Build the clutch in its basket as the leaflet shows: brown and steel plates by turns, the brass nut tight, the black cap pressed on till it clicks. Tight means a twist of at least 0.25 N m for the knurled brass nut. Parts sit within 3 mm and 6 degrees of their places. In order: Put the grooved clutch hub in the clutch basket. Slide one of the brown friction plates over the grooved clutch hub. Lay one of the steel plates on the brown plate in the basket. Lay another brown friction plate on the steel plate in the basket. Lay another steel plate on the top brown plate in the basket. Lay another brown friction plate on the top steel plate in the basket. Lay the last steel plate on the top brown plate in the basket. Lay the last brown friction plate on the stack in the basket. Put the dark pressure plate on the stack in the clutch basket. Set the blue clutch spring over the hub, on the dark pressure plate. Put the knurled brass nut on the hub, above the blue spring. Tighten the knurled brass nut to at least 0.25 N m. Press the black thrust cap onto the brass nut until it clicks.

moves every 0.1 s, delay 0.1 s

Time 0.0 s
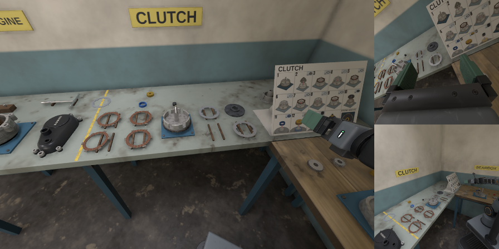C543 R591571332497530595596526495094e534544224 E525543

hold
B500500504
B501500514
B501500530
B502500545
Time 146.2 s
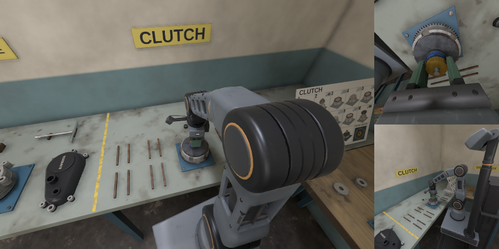C546 R508630354501600500518500598042e525539281 E477546

R500500500502556501500
R500500500502556501500
R500500500502553500513
R500500500501533500500
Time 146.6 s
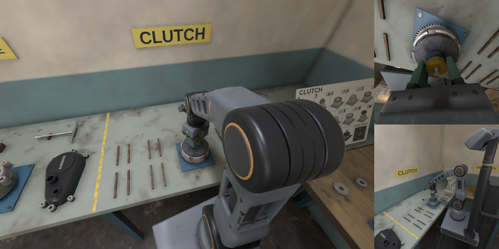C546 R508630354500600501583500555042e525539280 E477546

R500499500501512500500
hold
R500500500501496500500
R500500500500477499500
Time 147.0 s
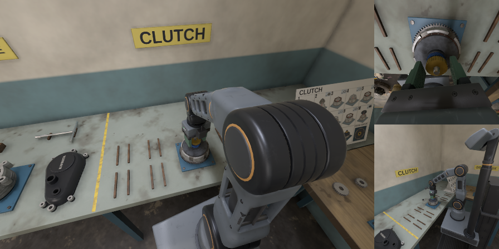C546 R508629354500600501588499547055e525539280 E477546

R500500500500456499500
R500500501500446499500
R500500500500444499500
R500500500500444499500
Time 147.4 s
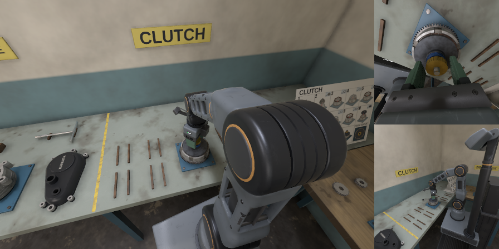C546 R508629354500600502535498594055e525539280 E477546

R500500500499444499500
R500500500499444499500
R500500500499444500500
R500500500500444500500
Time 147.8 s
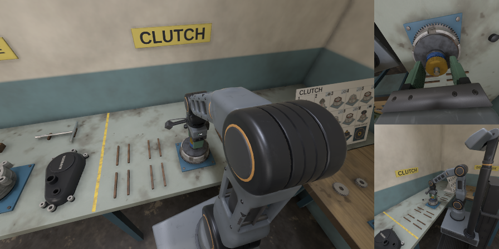C546 R508629354500600502455499589055e525539280 E477546

R500500500500444499500
R500500500500444499500
R500500500499444499500
R500500500499444499500
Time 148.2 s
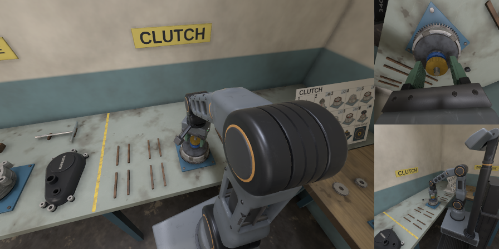C546 R508629354500600502404499527055e525539280 E477546

R500500500500444499500
R500500500500444500500
R500500500500444500500
R500500500500444499500
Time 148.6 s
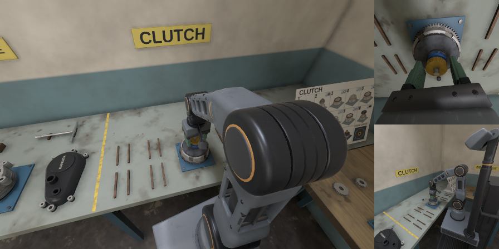C546 R508630354499600502415500447055e525539280 E477546

R500500500500444499500
R500500500499444499500
R500500500499444499500
R500500500500444499500
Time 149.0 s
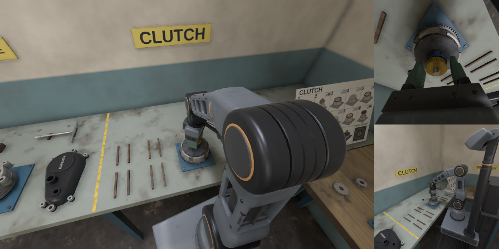C546 R508630354500600501481501402055e525539280 E477546

R500500500500444499500
R500500500500444499500
R500500500500444500500
R500500500500444500500
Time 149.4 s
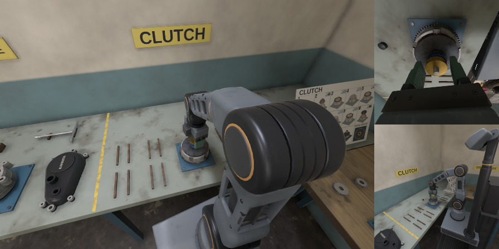C546 R508630354500600501559501420055e525539280 E477546

R501500500500444499460
R500500500500444499460
R500500500500447499460
R500500501500467499460
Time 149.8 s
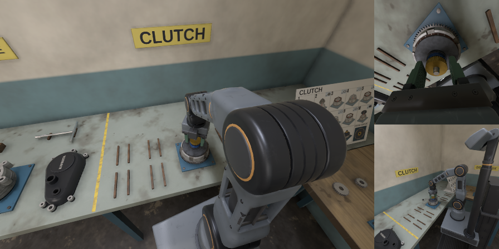C546 R508630354500600501599500488043e525539280 E477546

R500500500500488500460
R500500500500498500490
R500500500500500500490
R500500500500500500490
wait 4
R500500500500523500500
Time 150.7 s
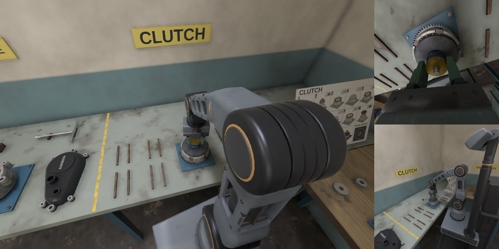C546 R508630354500600502600500499043e525539280 E477546

R500500500500546501500
R500500500500556501500
R500500500500556501500
R500500500500556501500
